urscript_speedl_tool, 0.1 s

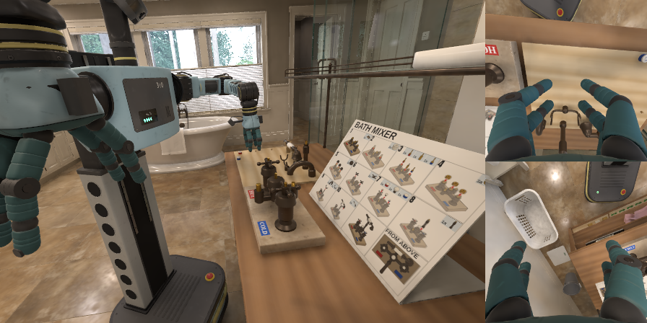R -187 112 213, 0 100 0, 29 0 96, 112, tips 19 -66 131, 19 66 131, -19 66 131, -19 -66 131. L 26 269 878, 5 100 3, -18 -2 98, 40, tips 19 29 131, 19 -28 130, -19 -28 131, -19 27 131. Base. Camera 416, -2 36 93, 100 7 0

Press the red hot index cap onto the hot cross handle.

speedl(in_tool([0.001, 0.003, -0.001, 0.00, 0.00, 0.00]), a=5) # right
rq_move(0) # right
set_thumb([0.000, 0.000, 0.000]) # right
set_index([0.000, 0.000, 0.000]) # right
set_middle([0.000, 0.000, 0.000]) # right
set_ring([0.000, 0.000, 0.000]) # right
speedl(in_tool([-0.038, 0.249, 0.081, -0.06, -0.05, -0.78]), a=5) # left
rq_move(177) # left
set_thumb([0.000, -0.021, 0.000]) # left
set_index([0.000, 0.000, 0.000]) # left
set_middle([0.000, 0.010, 0.001]) # left
set_ring([0.000, -0.013, -0.001]) # left
set_base([0.000, 0.000, 0.00])
